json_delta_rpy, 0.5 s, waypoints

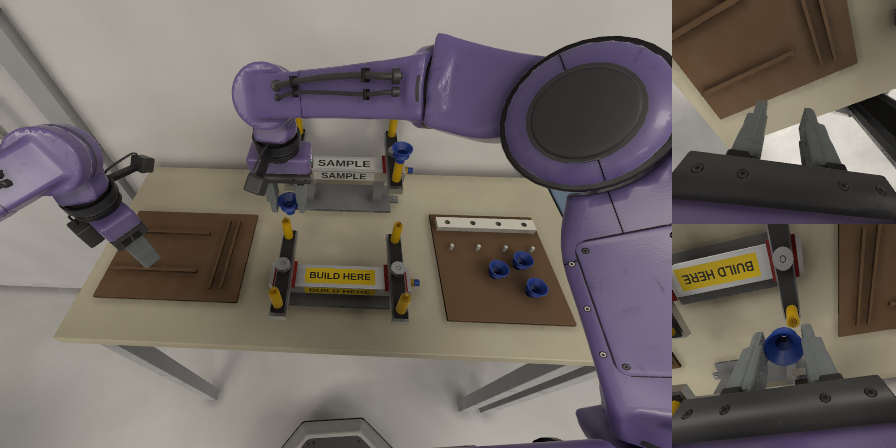R 510 63 1031, -1 -1 -100, 9 100 -1, 39. L 437 318 1002, 0 0 -100, -64 -77 0, 38. Base. Camera 125 -3 1464, 61 -3 -79, -5 -100 0

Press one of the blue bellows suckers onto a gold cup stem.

{"right": {"position": {"x": 4.0, "y": 12.1, "z": -11.4}, "rotation": {"roll": 0.4, "pitch": -0.3, "yaw": 0.0}, "grip": 0.30}, "left": {"position": {"x": -0.2, "y": -0.7, "z": 0.2}}}
